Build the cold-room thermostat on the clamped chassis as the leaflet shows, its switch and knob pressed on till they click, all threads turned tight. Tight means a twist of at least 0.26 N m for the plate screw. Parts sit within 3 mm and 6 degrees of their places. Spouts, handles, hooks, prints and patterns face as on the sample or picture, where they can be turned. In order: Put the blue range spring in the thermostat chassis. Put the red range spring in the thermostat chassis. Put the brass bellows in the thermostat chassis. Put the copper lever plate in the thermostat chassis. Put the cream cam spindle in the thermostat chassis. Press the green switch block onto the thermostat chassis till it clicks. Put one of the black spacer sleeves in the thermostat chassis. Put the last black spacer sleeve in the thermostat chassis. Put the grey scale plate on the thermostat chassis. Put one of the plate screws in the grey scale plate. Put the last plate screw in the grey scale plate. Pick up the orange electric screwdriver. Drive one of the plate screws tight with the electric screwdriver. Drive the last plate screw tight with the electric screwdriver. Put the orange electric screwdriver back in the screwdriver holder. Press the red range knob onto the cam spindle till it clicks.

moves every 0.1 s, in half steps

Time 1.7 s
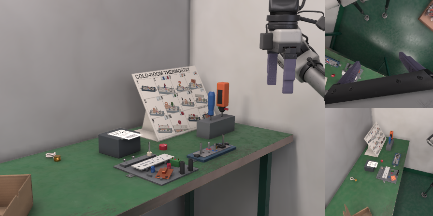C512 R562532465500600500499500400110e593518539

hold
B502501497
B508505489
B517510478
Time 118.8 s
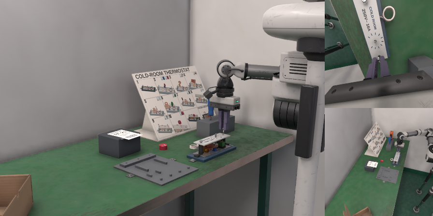C512 R556597611500600500429500570010e645545594

R500506500
hold
hold
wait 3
R498506501
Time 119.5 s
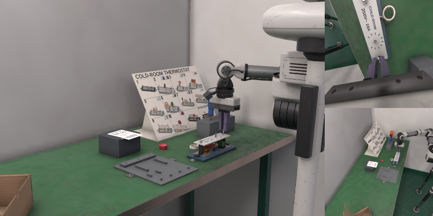C512 R556597612500600500429500570010e645546594

R497512503
R498514501
R500512500
hold
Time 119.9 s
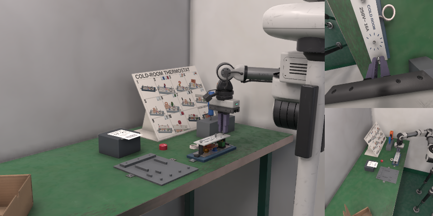C512 R556599612500600500429499570010e645547594

hold
R501504502
R501502502
hold
R498502501
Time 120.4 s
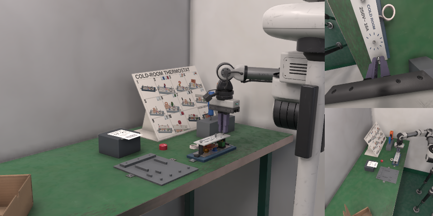C512 R556599612500600500429500570010e645547594

R497502500
hold
R499502498
R500502497
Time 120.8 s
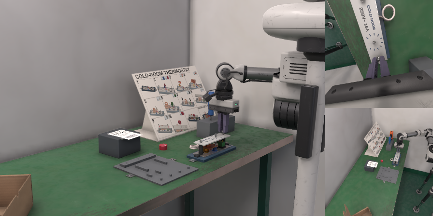C512 R556599612500600500429500570010e645546595

hold
R503502497
R503502500
hold
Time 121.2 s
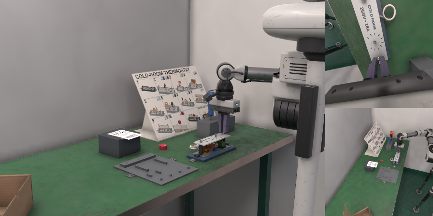C512 R556599612500600500429500570010e645547594

R500504503
R498502501
R497502500
R499502498
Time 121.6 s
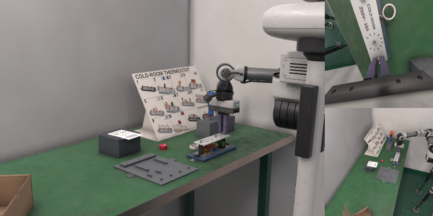C512 R556600612500600500429500570010e645547594

hold
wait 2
R500504500
R500506500
R500508500
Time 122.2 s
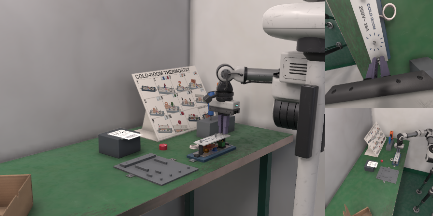C512 R556600612500600500429500570010e645547594

R498506501
hold
hold
R498502501500500500510
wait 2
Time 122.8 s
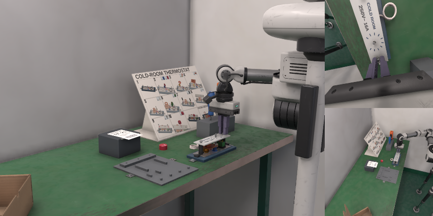C512 R556601612500600500429500570010e645547594

hold
hold
hold
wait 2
R500488500
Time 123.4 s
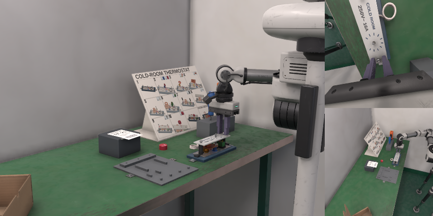C512 R556601612500600500429500570020e645547595

R500474500
R501450507
R504434517500500500540
R506428542500500500540
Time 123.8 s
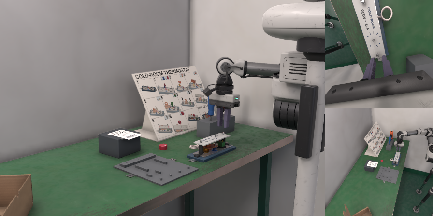C512 R556592613500600500429500570020e644543594

R509430565500498500540
R511432579500498500540e481460502
R512432584500500500538e476442499
R511430586e471450503
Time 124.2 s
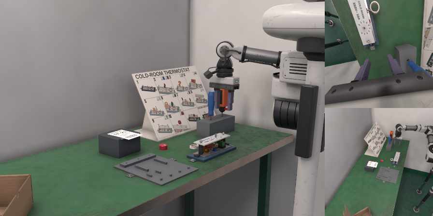C512 R558578628500600500428500570057e641535594

R510432588e464462509
R511436589e460474514
R512440591
R513444595
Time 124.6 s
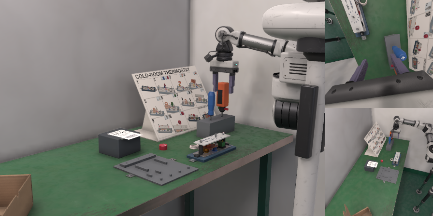C512 R560564647500600500429500570066e633528597

R510450598
R510458595
R510464585502498499500
R510482569
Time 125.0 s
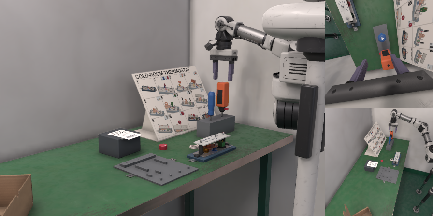C512 R563554665500600500428500570066e620525601

R505498550
R503514529
R500520513
R501516504
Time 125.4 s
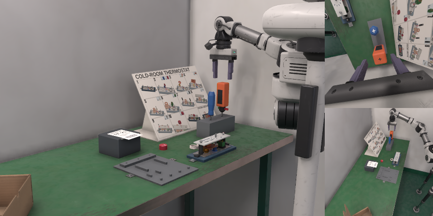C512 R564555672500600500428500569066e615526603

hold
hold
hold
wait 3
R503508503498500501500
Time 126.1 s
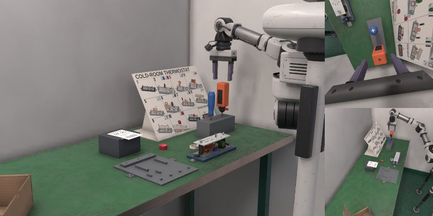C512 R564556672500600500428500570066e615526603

R506518508
R506536508
R502548506
R500552503
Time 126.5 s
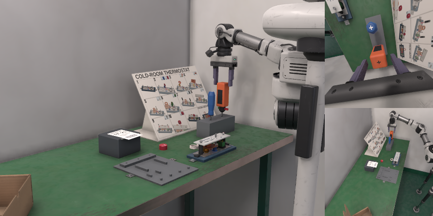C512 R565564674500600500428500570066e617530604

R500546500
R500534500
R500522500
R500510500
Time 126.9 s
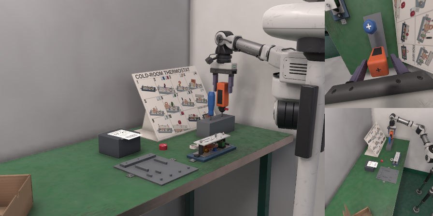C512 R565570674500600500428500569066e619533605

R500504500
hold
R500500500500500500460
R500500500500500500460
R500500500500500500460
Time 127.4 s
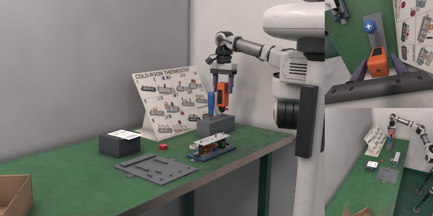C512 R565571674500600500428500569061e619534605

hold
R500500500500500500460
R500500500500500500460
R500500500500500500490
R500500500500500500490
R500500500500500500490
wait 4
R500486500
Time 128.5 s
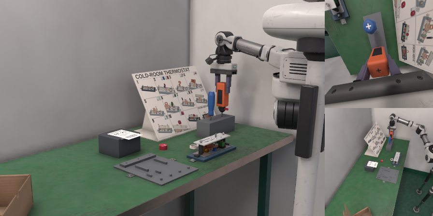C512 R565571674500600500428500569042e619534605

R500470500
R500446500
R500426500
R500418500
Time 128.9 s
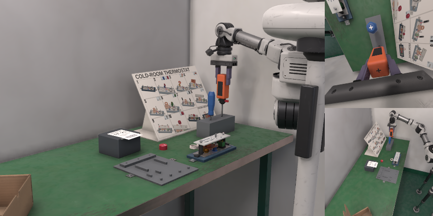C512 R565559674500600500428500570042e616529604

R500420497
R510436487
R517452470
R531472443
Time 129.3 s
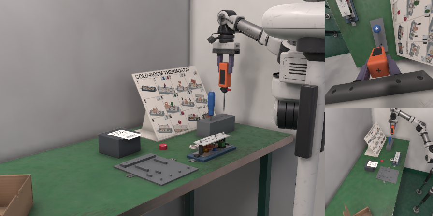C512 R567547670500600500428500570042e615523602

R539488419
R533496398
R517498388500500500500
R489500385
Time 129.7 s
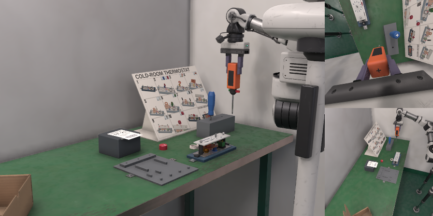C512 R572547649500600501428499570042e633521594

R469500389
R455500392
R451500393
R452498394e503496495
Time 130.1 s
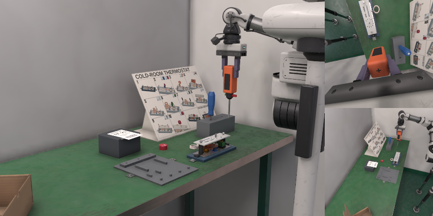C512 R563548627500600500428500569042e640520589

R455500400
R461512418500500500500
R472522440
R485526466
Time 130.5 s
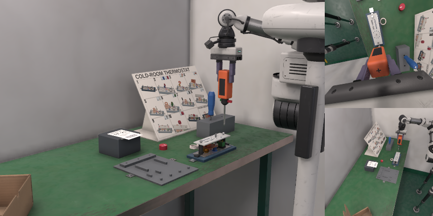C512 R556551612500600501428500569042e640519588

R494524487
R497516497
hold
R500498500
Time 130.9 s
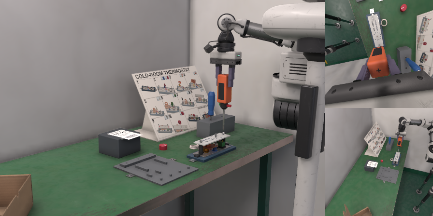C512 R556554612500600500428500569042e640521589

hold
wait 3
R500504500
R502512499
R502514499
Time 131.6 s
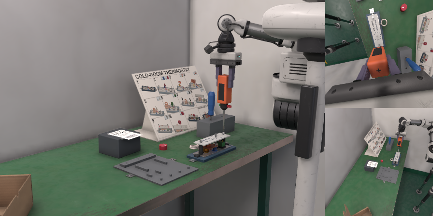C512 R556555611500600500428500569042e641521589

R500512500
R500512500
R500516500
hold
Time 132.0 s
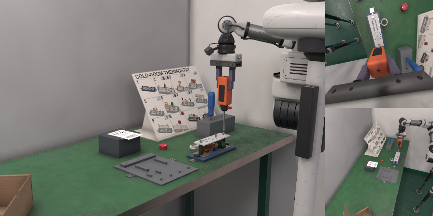C512 R556556611500600501428500569042e641522589

R498518501
hold
hold
R501512504
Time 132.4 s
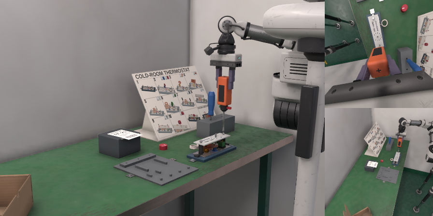C512 R556556611499600500428499569042e641522589

R503508503
R500504500
R500500500
hold
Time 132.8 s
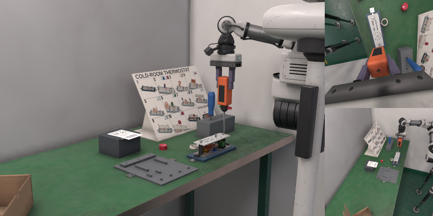C512 R556556611500600500428500569042e641522589

R500498500
hold
hold
hold
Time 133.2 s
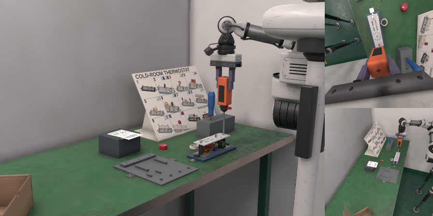C512 R556556611500600500428500569042e641522589

hold
R501498502
R503498503
hold
R500498503
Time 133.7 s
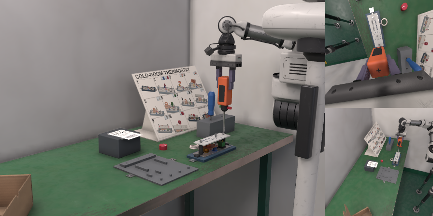C512 R556556612500600500428500569042e641522589

R496498501
R494498499
R495500497
R499500496
